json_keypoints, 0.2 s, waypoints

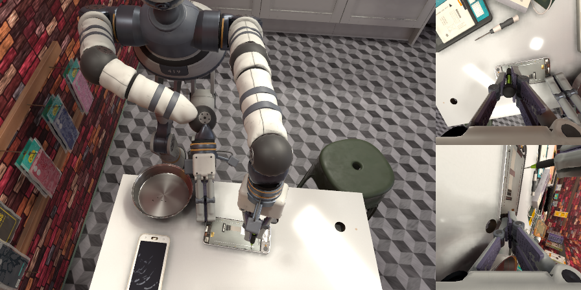R 579 156 23, 82 11 -55, 55 8 83, 0. L 633 269 90, 17 1 -99, -24 -97 -5, 11. Camera 891 196 745, -59 -3 -81, -8 100 2
{"right": {"points": [480.5, 142.2, 89.9, 573.9, 155.0, 15.0, 584.9, 156.6, 31.7]}, "left": {"points": [613.3, 267.8, 208.8, 629.4, 253.7, 89.7, 636.9, 283.3, 91.1]}}

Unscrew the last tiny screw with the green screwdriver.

{"right": {"points": [481.1, 142.8, 88.2, 573.6, 155.2, 12.1, 584.8, 156.9, 28.6]}, "left": {"points": [613.0, 267.8, 212.1, 630.1, 259.1, 93.2, 635.1, 278.7, 94.2]}}
